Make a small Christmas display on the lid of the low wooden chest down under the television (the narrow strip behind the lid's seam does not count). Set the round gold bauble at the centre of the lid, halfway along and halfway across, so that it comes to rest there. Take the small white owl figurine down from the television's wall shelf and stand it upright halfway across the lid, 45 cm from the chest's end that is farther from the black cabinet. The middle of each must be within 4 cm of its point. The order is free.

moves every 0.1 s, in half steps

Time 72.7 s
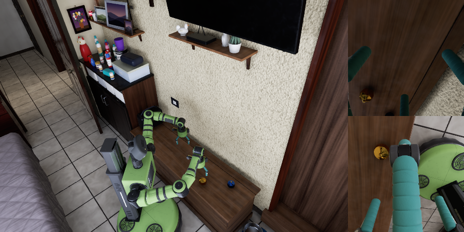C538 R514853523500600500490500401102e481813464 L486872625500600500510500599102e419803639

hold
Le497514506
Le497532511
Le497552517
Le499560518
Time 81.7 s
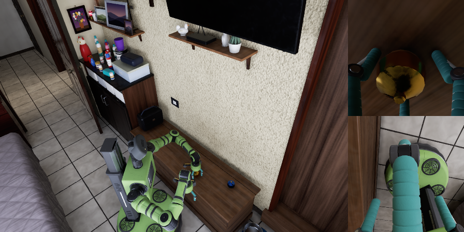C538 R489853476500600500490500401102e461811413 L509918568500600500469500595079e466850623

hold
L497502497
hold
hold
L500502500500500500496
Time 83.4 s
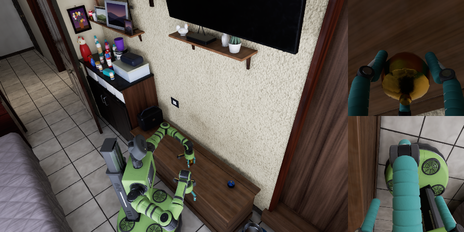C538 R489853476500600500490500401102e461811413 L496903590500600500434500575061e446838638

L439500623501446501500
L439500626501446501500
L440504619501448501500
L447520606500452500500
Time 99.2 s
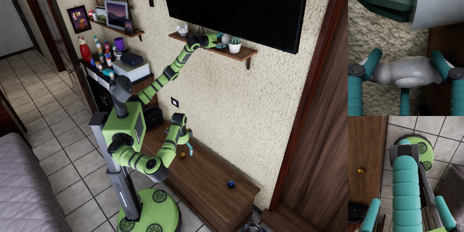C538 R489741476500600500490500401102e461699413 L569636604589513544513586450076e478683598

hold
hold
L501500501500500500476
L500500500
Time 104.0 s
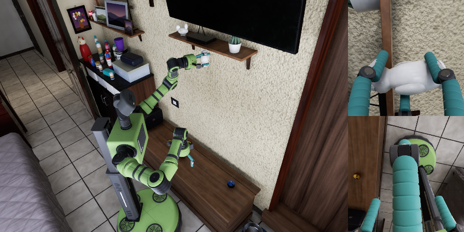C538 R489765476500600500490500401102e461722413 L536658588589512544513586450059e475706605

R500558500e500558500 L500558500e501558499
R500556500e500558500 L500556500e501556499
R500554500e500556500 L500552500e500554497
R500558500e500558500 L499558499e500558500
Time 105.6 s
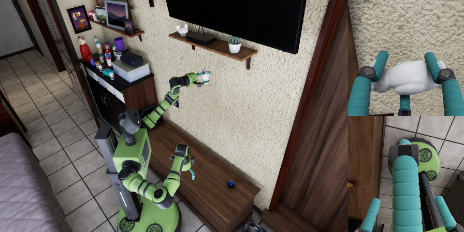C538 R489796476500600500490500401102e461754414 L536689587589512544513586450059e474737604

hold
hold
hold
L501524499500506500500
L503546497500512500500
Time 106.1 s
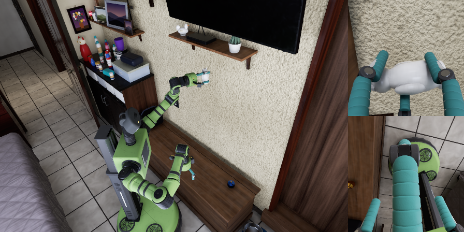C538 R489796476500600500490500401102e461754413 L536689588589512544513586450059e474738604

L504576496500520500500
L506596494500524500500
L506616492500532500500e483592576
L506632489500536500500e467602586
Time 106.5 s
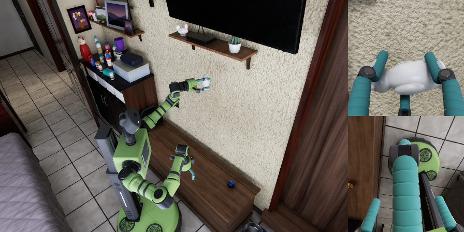C538 R489796476500600500490500401102e461754413 L537703587594511533508586449059e474749613

L504644487501540501500
L504652487500542503500e443620585
Re500500500 L503656486500544503500e433628578
L503654486499542501500
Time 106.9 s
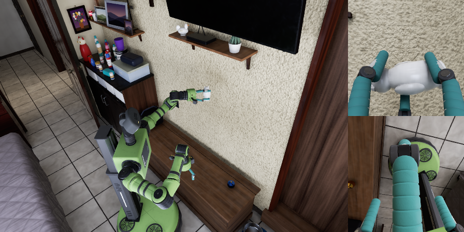C538 R489796476500600500490500401102e461754413 L538725585599512512496586449059e467767626

L503644486500540500500
L500632486500536500500e389558565
L499618487501534501500e398542550
L497604486501530501500e409528539
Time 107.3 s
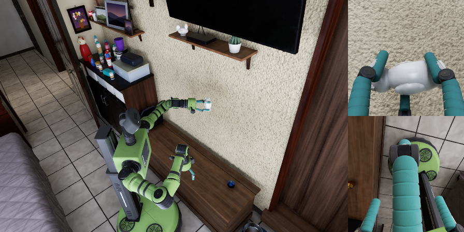C538 R489796476500600500490500401102e461754413 L538744583599511494487586450059e451779637

L500594489501526501500e422522529
L499586490500524500500e433518521
L497584492500522500500e441516517
L496582490500522500500e448522513
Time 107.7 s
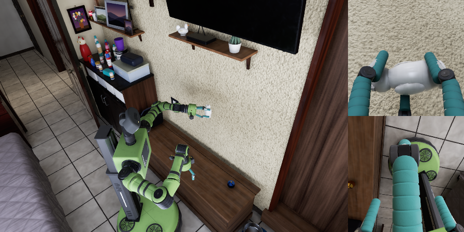C538 R489796476500600500490500401102e461754413 L538758581597512480480586453059e440782641

L496580490501522501500e458540505
L496580490501522501500e466562497
L493592493501520501500e470596484
L492614494500516500500e465624470
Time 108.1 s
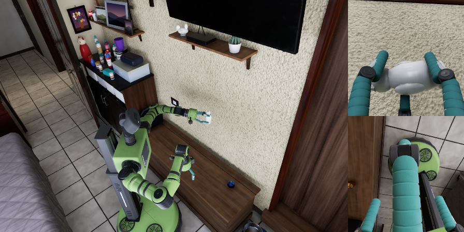C538 R489796476500600500490500401102e461754413 L537772580594512467474586456059e434790641

L487636493e458636457
L486648491500500500500
L482654490500492500500
L480654489500488500500
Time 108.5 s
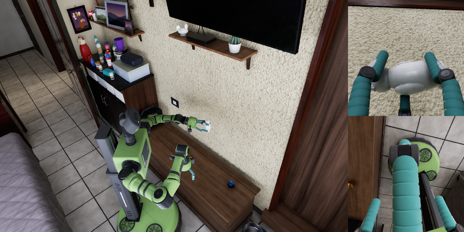C538 R489796476500600500490500401102e461754413 L536791579593512464472586457059e427811634

L477654489500486500500
L475654489500484500500e424604409
L472654489500484500500e421592406
L470654487499484501500e423578402
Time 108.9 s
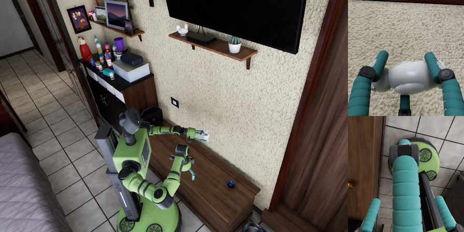C538 R489796476500600500490500401102e461754413 L532817577595511472476586455059e416828620

L470652487500486503500e425568396
L472652489500486503500e431558394
L472654489501486501500e438550392
L472654489500484500500e447544392
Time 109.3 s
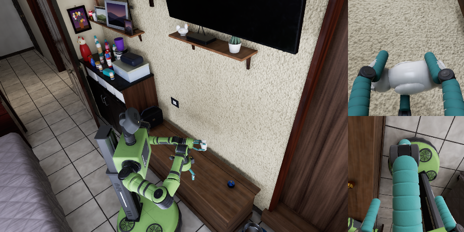C538 R489796476500600500490500401102e461754413 L528841576597512480479586453059e405838604

L472654489500484500500
L470652487500484500500
L472652489501484501500
L473654490500484500500
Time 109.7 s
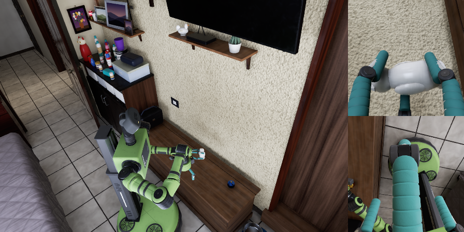C538 R489796476500600500490500401102e461754413 L524861574598512487483586451059e399844588

L477652491499486501500
L482654493
L487646493
L493636496
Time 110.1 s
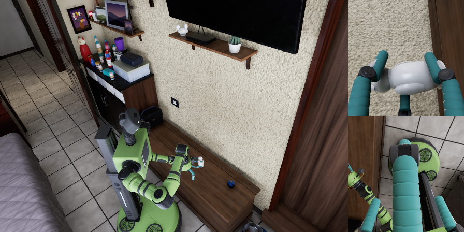C538 R489796476500600500490500401102e461754413 L521888573599512494487586450059e403847576

L496618499501500501500
L497600500
L497578500
L497556500
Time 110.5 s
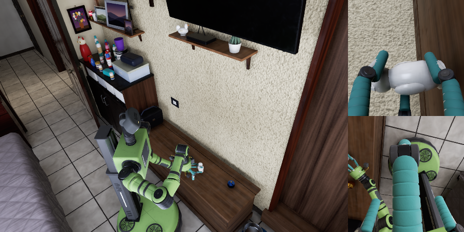C538 R489796476500600500490500401102e461754413 L520904573599512494487586450059e414848575

L500536500
hold
L500508500
hold
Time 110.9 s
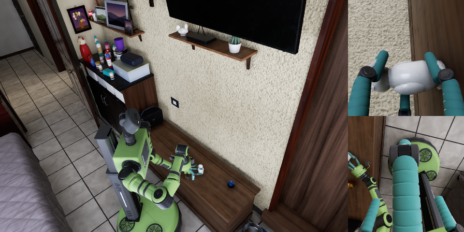C538 R489796476500600500490500401102e461754413 L520909572599512494487586451059e418849574

hold
L499504501500500500523
hold
L500502500
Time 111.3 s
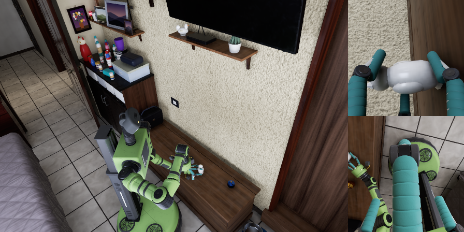C538 R489796476500600500490500401102e461754413 L520909573599512494486586451077e418849574

hold
L497498500
L482496501
L458494503
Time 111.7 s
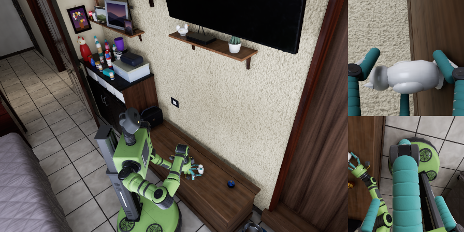C538 R489796476500600500490500401102e461754413 L520909573599512494486586451082e418849574

L428490504
L405484504500500500503e401490500
L395462505e377480501
L400436507499500499505e367468502
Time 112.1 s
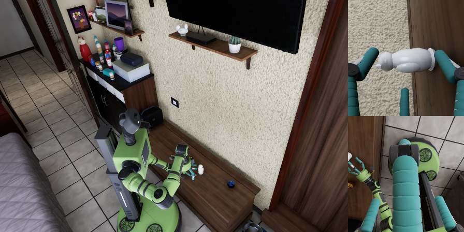C538 R489796476500600500490500401102e461754413 L507907573599513494486586451085e404847575

L415412508
L432400505
L452406503
L465420501
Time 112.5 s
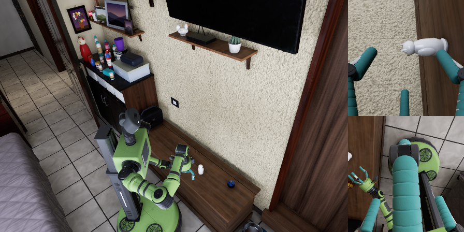C538 R489796476500600500490500401102e461754413 L495893574599512494486586450089e385841576

L479446501
L489470500500500500503
hold
hold
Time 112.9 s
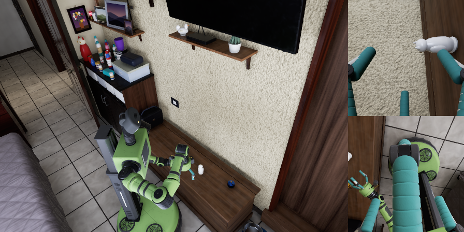C538 R489796476500600500490500401102e461754413 L493887574599512494486586450092e380838577

L500500500
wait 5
L500502500
hold
hold
hold
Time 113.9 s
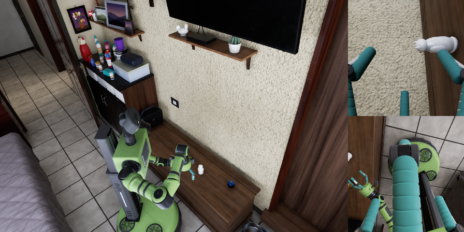C538 R489796476500600500490500401102e461754413 L493887574599512494486586450092e380838577

hold
hold
hold
hold
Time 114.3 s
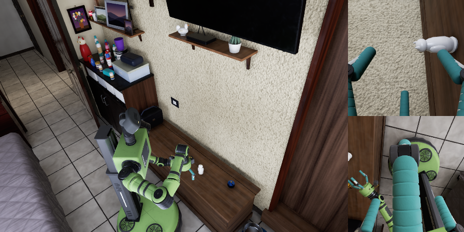C538 R489796476500600500490500401102e461754413 L493887574599512494486586450092e380838577

hold
hold
hold
hold
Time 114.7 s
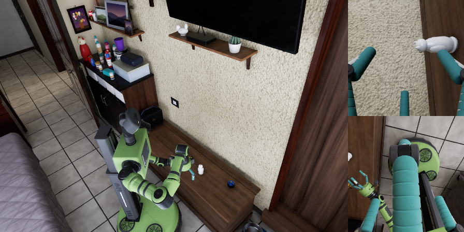C538 R489796476500600500490500401102e461754413 L493887574599512494486586450092e380838577

done
